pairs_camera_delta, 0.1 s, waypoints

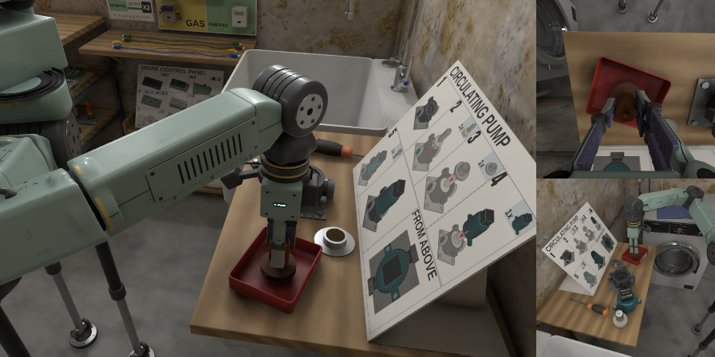R 17 106 611, -3 80 59, 14 -59 80, 30. Base. Camera 511, 2 -80 -60

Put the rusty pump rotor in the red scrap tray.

position x=+0 y=-1 z=-1 grip=+18 | base forward=+0 left=+0 turn_left=+0.0
